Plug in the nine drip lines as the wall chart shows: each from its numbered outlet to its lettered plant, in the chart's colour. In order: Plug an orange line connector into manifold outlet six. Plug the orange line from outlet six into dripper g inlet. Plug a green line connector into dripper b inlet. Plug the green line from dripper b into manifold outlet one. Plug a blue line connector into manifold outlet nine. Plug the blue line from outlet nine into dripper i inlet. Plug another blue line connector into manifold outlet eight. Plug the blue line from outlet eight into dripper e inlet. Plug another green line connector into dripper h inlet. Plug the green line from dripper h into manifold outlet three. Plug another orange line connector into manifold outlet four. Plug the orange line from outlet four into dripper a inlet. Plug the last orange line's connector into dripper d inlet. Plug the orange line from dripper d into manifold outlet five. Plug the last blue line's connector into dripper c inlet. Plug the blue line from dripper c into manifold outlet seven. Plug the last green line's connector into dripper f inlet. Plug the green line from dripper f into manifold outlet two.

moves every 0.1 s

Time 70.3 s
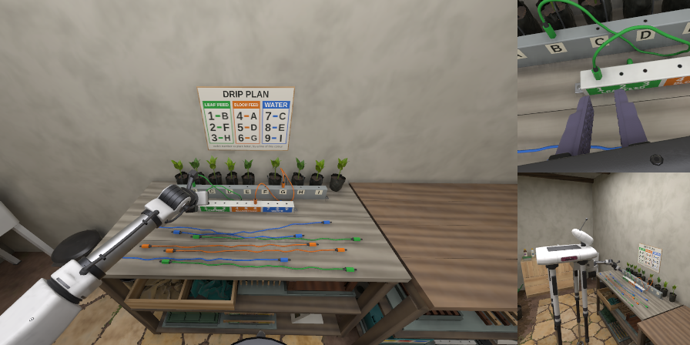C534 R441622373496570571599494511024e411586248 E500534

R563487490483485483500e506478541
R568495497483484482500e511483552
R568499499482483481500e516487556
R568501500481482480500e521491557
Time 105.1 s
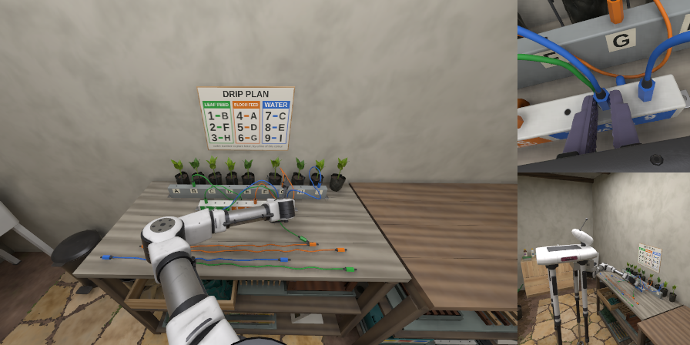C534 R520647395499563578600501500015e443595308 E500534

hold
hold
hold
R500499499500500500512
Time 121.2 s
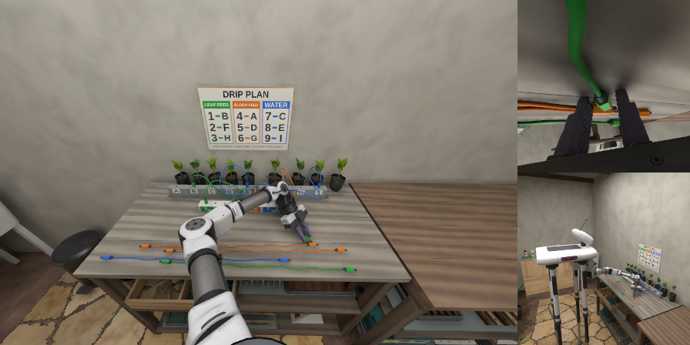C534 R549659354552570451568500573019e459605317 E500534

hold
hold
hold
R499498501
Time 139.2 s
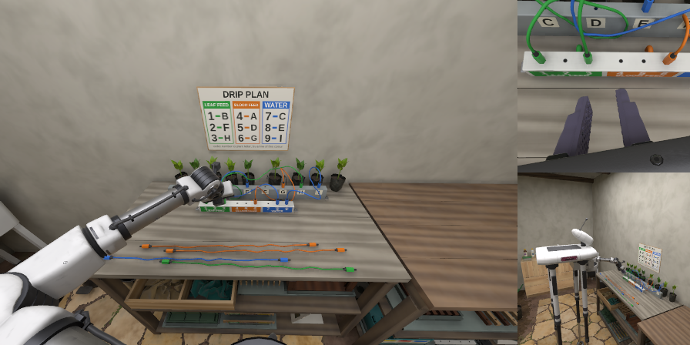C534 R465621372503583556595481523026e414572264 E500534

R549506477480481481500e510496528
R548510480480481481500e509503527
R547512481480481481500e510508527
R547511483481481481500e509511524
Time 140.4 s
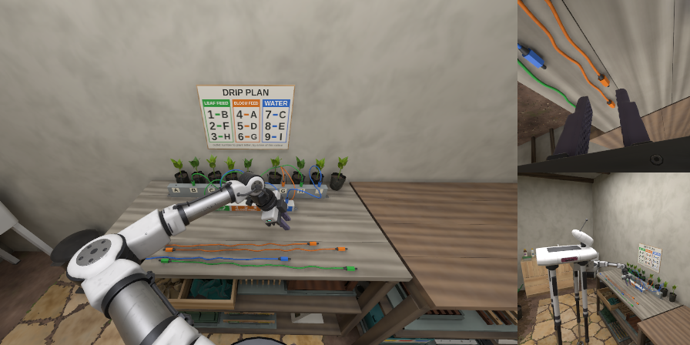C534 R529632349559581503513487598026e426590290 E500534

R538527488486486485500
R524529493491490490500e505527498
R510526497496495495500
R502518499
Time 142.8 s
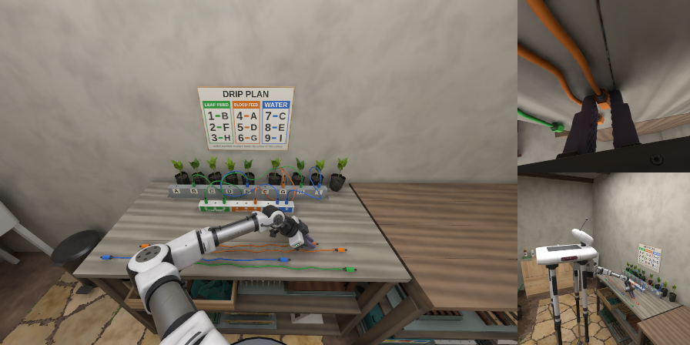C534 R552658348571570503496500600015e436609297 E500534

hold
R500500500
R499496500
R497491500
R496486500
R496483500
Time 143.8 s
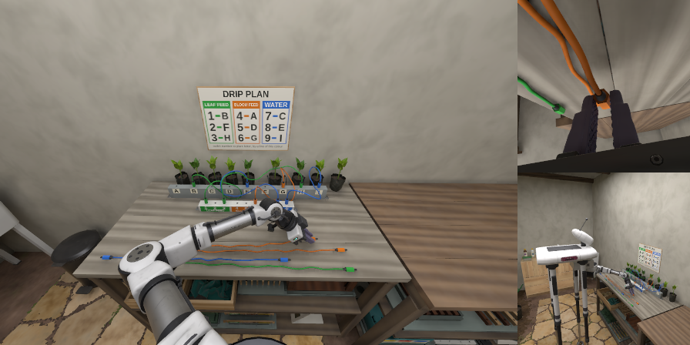C534 R550649348571571503496500600015e434605297 E500534

hold
hold
R500486500e498488502
R499470501501501501500e497479504
R492456503505505506500
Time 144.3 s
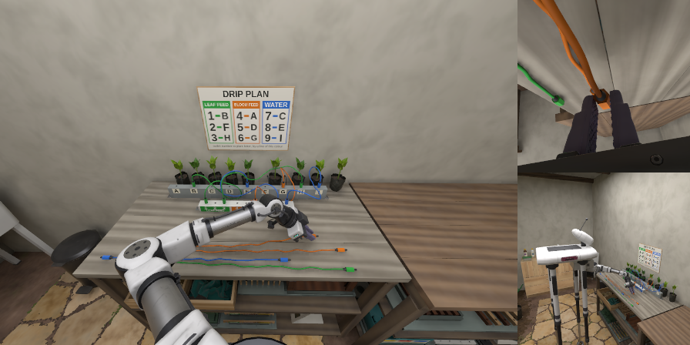C534 R550643348571571503496500600015e433601297 E500534

R482451508510510511500
R467457515515516515500
R454469521518519518500
R449478524518520520500e496463495
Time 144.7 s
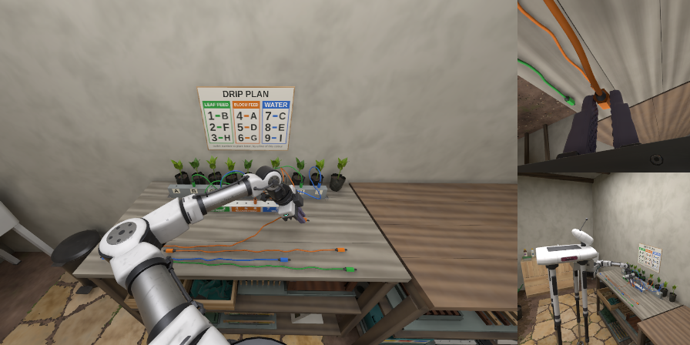C534 R537625354555583506519481596015e432585298 E500534

R449483524519520521500e496464493
R451485524519521521500e495470491
R452485524519521520500e494476489
R453485525520520520500e494477487
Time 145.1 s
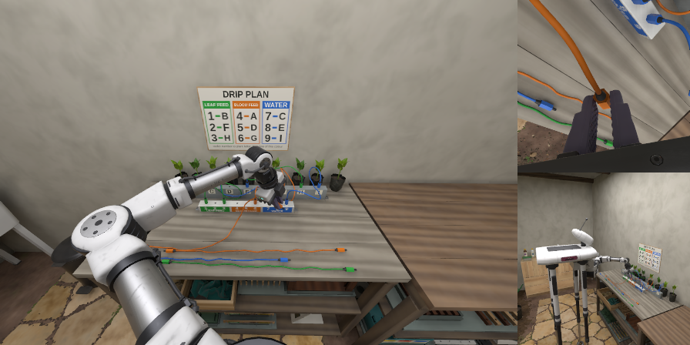C534 R515618363531594517555468577015e430572295 E500534

R453484525520520520500e492480484
R453484524519520520500e491483482
R453484525519520520500e490486480
R453484526520520520500e489489478
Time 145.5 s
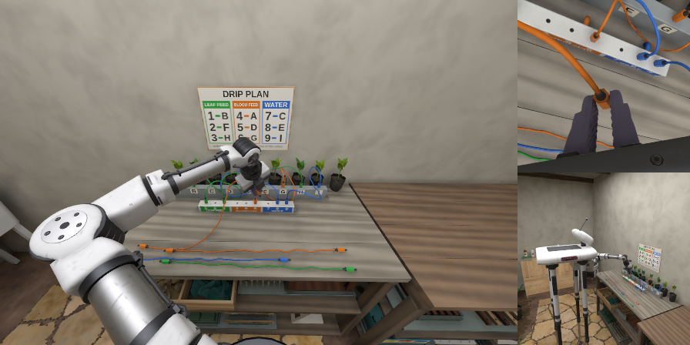C534 R495611374511592538584471546015e426564287 E500534

R453488527520520520500e487496477
R454502530520520520500e487507480
R459520532519520519500e487518483
R473541528517517516500e490529491
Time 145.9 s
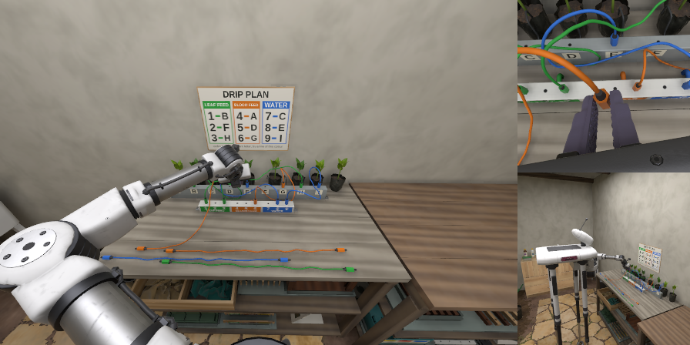C534 R475611386500579561599490512015e421567278 E500534

R488556522513512512500e495537501
R498557516508507507500e498537505
R501551511
R502537507
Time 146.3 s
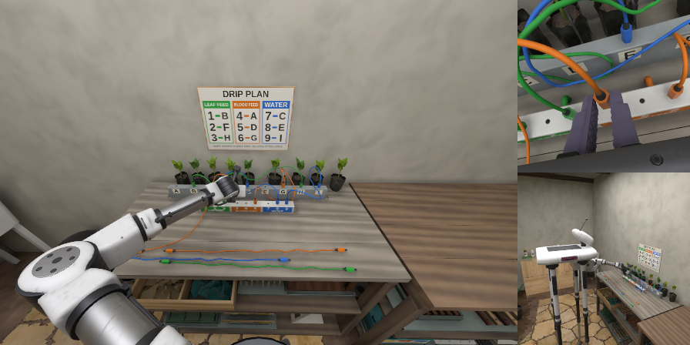C534 R471634394499570571600502500015e420582280 E500534

R502525504
R501512502e501505502
hold
hold
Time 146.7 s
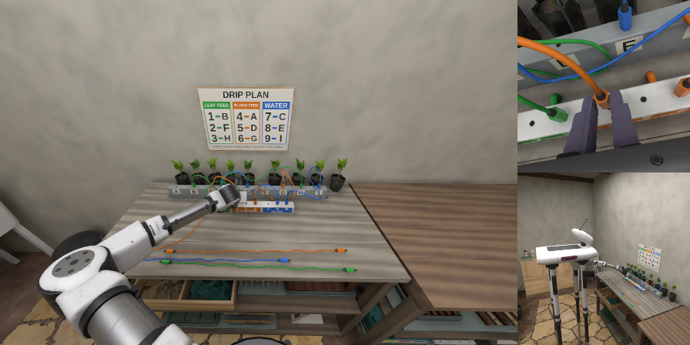C534 R471641395499570571600502500015e420586281 E500534

hold
R500503501
R500506502501500499500
R500507501
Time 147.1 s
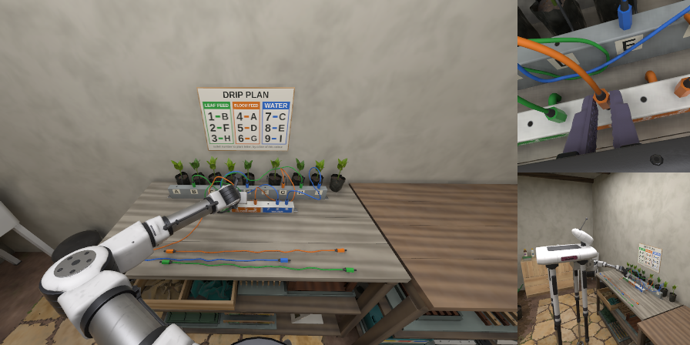C534 R472643395499570571600501500015e421588281 E500534

R499507500
R500509500
R500511500
R500507500
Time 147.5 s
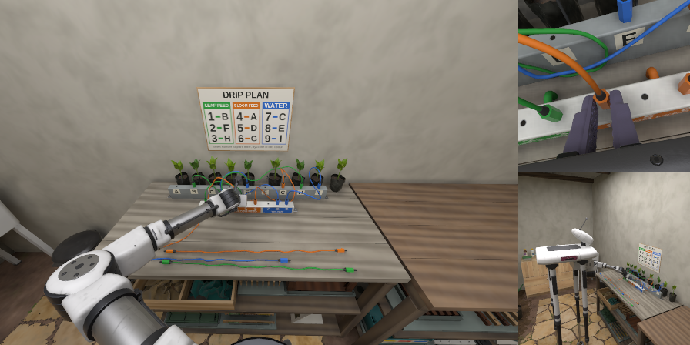C534 R471646395499570572600501500015e421590281 E500534

R500505500
hold
hold
R500507500
R500511500
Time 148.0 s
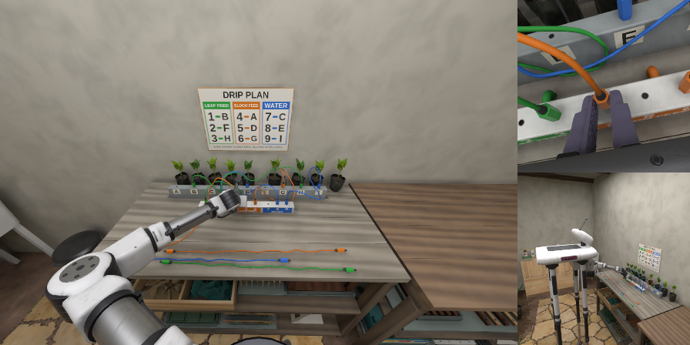C534 R471647395499569572600501500015e421591281 E500534

R500513500
R500515500e502501504
R500512500e502500504
R500510500
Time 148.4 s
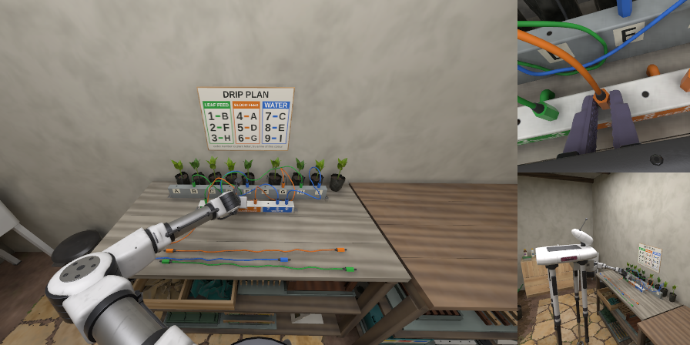C534 R471647396499568573600501500015e420592281 E500534

R500505500
R500500500
R500499500
hold
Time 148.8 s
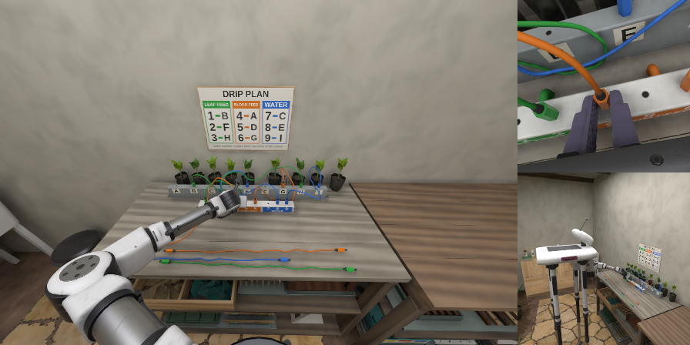C534 R471647395499570572600501500015e421591281 E500534

hold
R500499500500500500512
hold
hold
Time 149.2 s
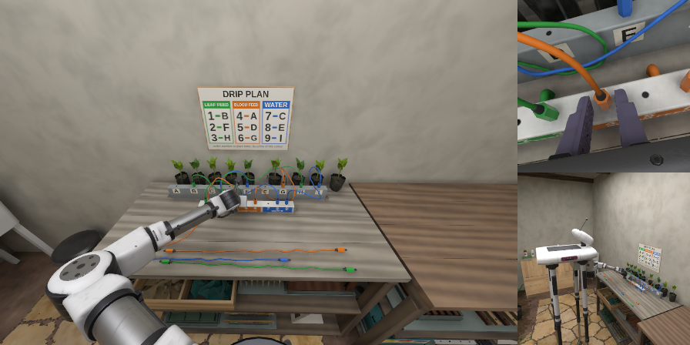C534 R471647395499570572600501500027e421591281 E500534

hold
R500494495
R500482487
R499468477499500501500e490476484
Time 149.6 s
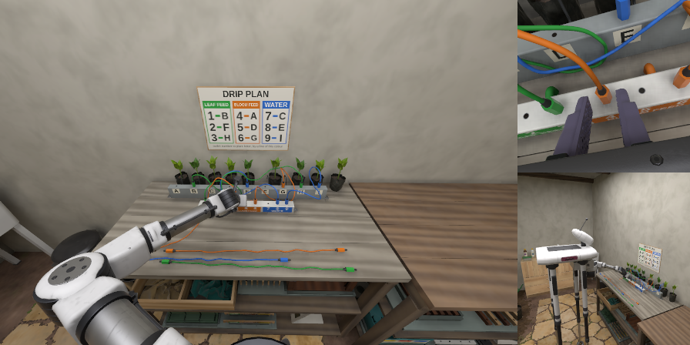C534 R471642391499570572600501500027e420589279 E500534

R499455467498501501500
R495452460494506506500e492450473
R486458457486513514500
R474472459480518519500
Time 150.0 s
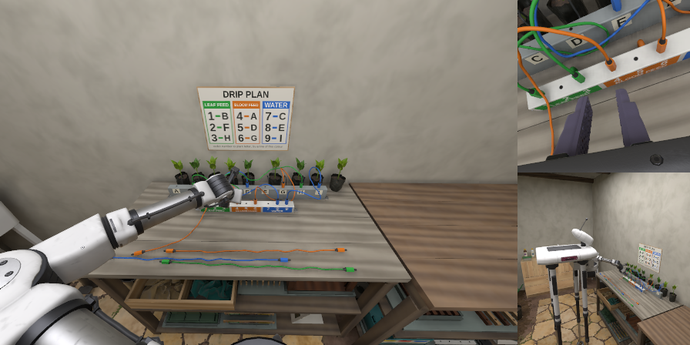C534 R468623375497579562598514486027e416568268 E500534

R463489465478521520500
R455501472478521520500e502482487
R453509477478520521500e499498495
R453512480478520521500e502495502
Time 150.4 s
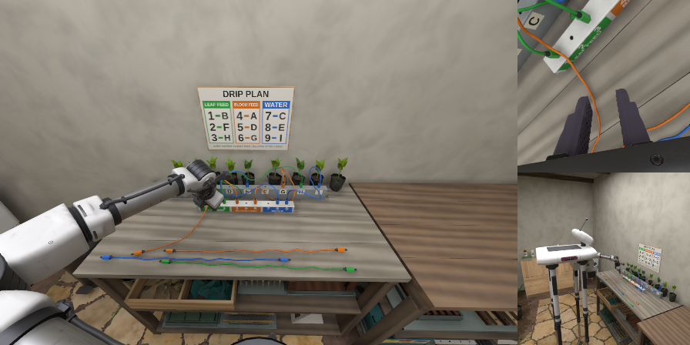C534 R449624362486592536581531451027e417557262 E500534

R453512481479521521500e502497504
R453511482479520521500e501502506
R452512482479520521500
R452511482478520521500e502500507
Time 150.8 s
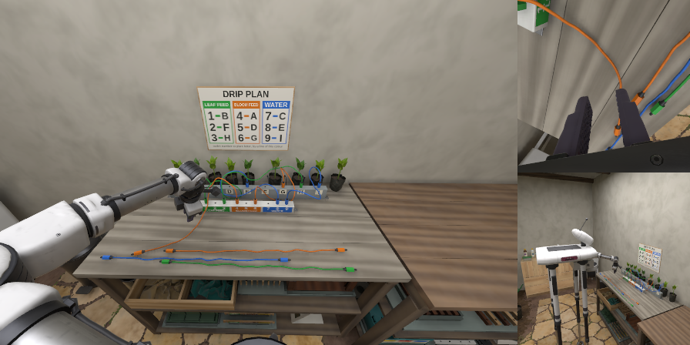C534 R429629354465593514551531420027e418556263 E500534

R451510482478520521500e500503504
R450511483479520521500
R448513482480520521500
R451518484481519520500e497509500
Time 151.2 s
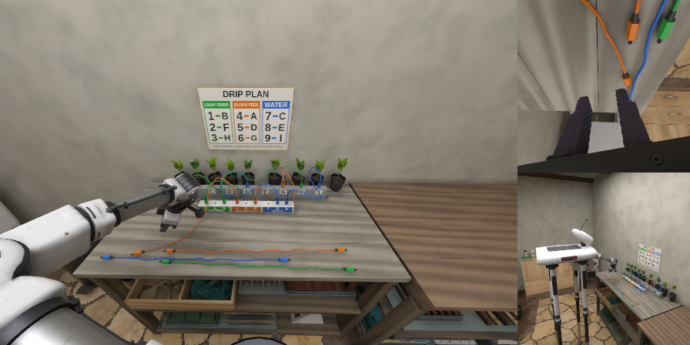C534 R407634346441580501517513402027e418556265 E500534

R459527487483516518500e495518502
R473532491488512513500e497517506
R488529496494506506500
R498520499
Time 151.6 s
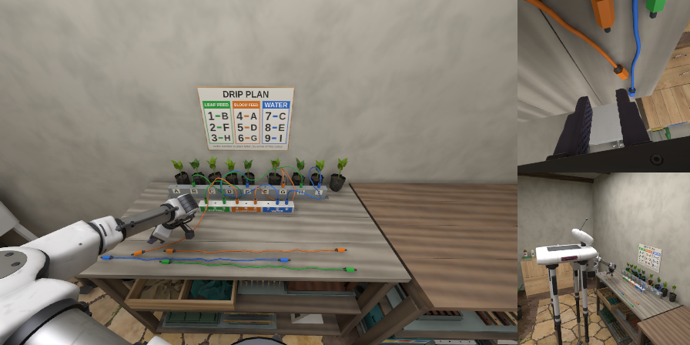C534 R398646342429571498502499400027e417563266 E500534

R500509500
hold
hold
R491503496500494500500
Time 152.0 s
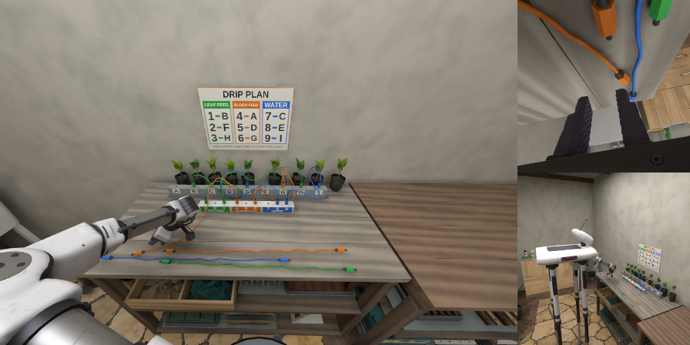C534 R397647342429571497503500400027e417565267 E500534

R481505492500488500500
R473510489500483500500
R471513487500480500500
R477519490500486500500
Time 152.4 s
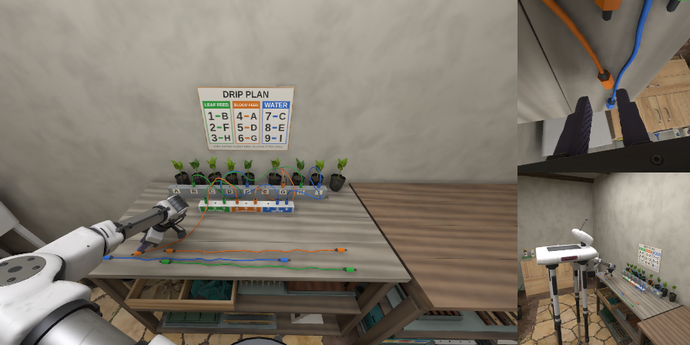C534 R386652337433571480529500404027e416571268 E500534

R484520494500494501500
R492516497e500507502
R498511499500500500473
R500505500
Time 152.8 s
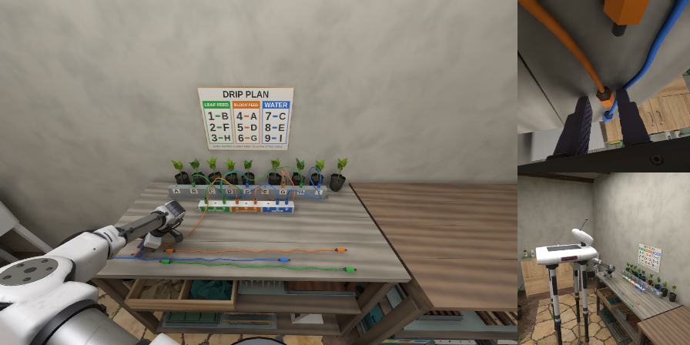C534 R383658336433570478531499405027e416575270 E500534

hold
hold
hold
hold
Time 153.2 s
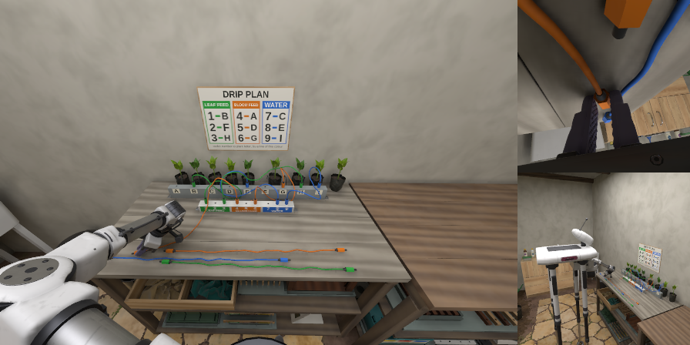C534 R383658336433571478531499405015e416575270 E500534

hold
R501497501
R502492501
R503485501
R504482501
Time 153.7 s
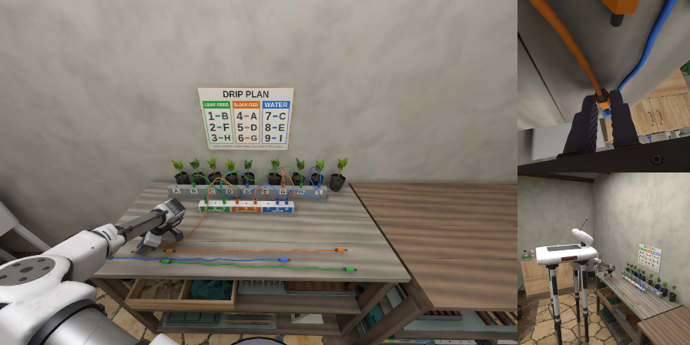C534 R384655336433571478531500405015e416573269 E500534

R504484501
R503488501
R502493500
hold
